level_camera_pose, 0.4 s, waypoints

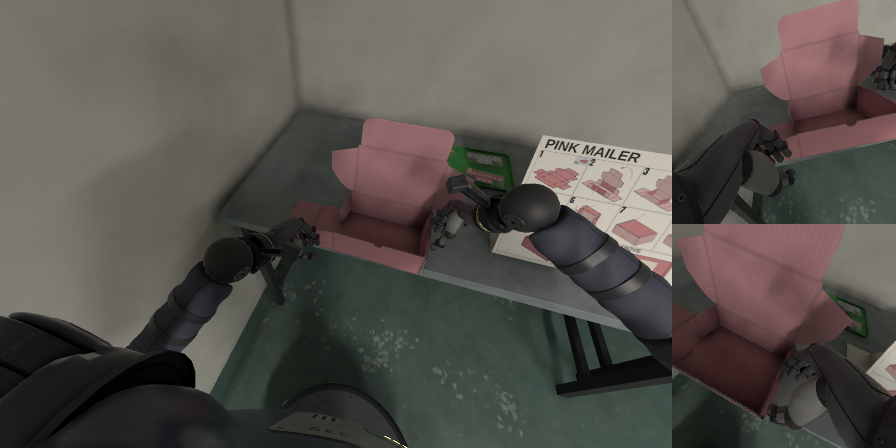R 229 474 351, -36 93 -6, 26 16 95, 50, tips 15 15 124, 21 79 126, 4 80 125, -13 80 122, -27 82 109. L -54 499 332, 46 88 11, -14 19 -97, 17, tips 15 -31 124, 21 -63 125, 4 -63 125, -13 -63 122, -28 -65 109. Base. Head 16 51. Camera 586, 0 78 63, 100 0 0
R557619338464593494526516595050t500500500i500500500m500500500r500500500l500500500 L486625333546588511486519403017t500500500i500500500m500500500r500500500l500500500 B500500500 E500500

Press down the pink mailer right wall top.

R558620339465593494526516595033t500510500i500492499m500495500r500493500l500494500 Lm500500499
